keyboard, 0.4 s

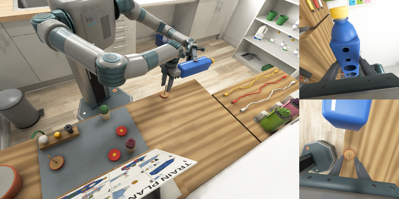R 145 648 639, 0 100 0, 48 0 -88, 44. L 319 577 769, -10 0 -99, 1 -100 0, 69. Base. Camera 1506, 5 77 63, 100 -7 0

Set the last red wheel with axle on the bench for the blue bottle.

R> r14 L> x10
